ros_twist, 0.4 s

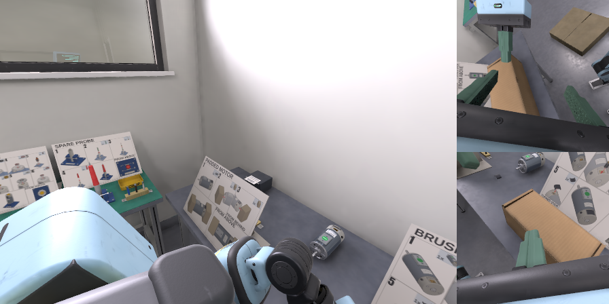R 396 -86 963, 57 58 -58, 81 -53 26, 0. L 336 41 1002, 6 -78 -62, -71 40 -58, 108. Base. Head 55 24. Camera 100 76 1451, 53 75 -40, 82 -57 0

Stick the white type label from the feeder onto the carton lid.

right_twist: {linear: {x: 0.000, y: 0.000, z: 0.000}, angular: {x: 0.00, y: 0.00, z: 0.00}}
right_gripper: {position: 0.000}
left_twist: {linear: {x: 0.000, y: 0.000, z: 0.000}, angular: {x: 0.00, y: 0.00, z: 0.00}}
left_gripper: {position: 0.108}
cmd_vel: {linear: {x: 0.008, y: 0.136}, angular: {z: -0.056}}
head: {pan: 0.00, tilt: 0.00}
